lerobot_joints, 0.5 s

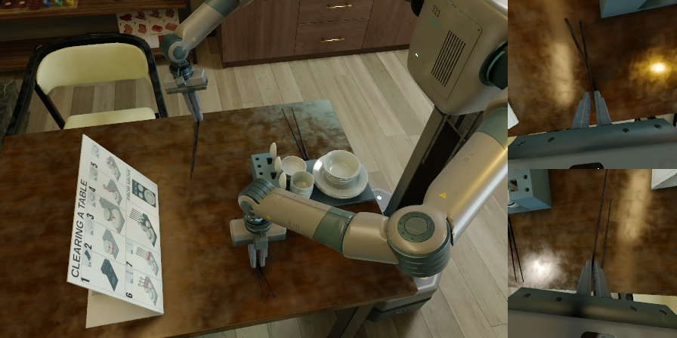R joints 86 29 -116 54 -65 71 -55, 718 -299 100, -16 12 -98, 95 -27 -19, 5. L joints 75 34 -98 83 75 -76 -42, 657 245 57, 1 9 -100, -100 9 0, 12. Torso joints 797. Base. Camera 809 712 1039, -18 -61 -77, -97 26 2
{"right_j1.pos": 85.9, "right_j2.pos": 29.1, "right_j3.pos": -116.0, "right_j4.pos": 54.4, "right_j5.pos": -65.4, "right_j6.pos": 71.3, "right_j7.pos": -54.7, "right_grip.pos": 4, "left_j1.pos": 74.5, "left_j2.pos": 34.2, "left_j3.pos": -98.1, "left_j4.pos": 83.4, "left_j5.pos": 75.0, "left_j6.pos": -75.7, "left_j7.pos": -42.4, "left_grip.pos": 9, "t1.pos": 796.7, "forward.pos": 0.0, "left.pos": 0.0, "turn_left.pos": 0.0}

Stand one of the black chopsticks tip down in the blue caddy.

{"right_j1.pos": 85.4, "right_j2.pos": 23.5, "right_j3.pos": -113.8, "right_j4.pos": 43.4, "right_j5.pos": -53.7, "right_j6.pos": 88.3, "right_j7.pos": -40.4, "right_grip.pos": 0, "left_j1.pos": 74.5, "left_j2.pos": 34.2, "left_j3.pos": -98.1, "left_j4.pos": 83.5, "left_j5.pos": 75.0, "left_j6.pos": -75.7, "left_j7.pos": -42.3, "left_grip.pos": 10, "t1.pos": 796.8, "forward.pos": 0.1, "left.pos": 0.1, "turn_left.pos": 0.0}
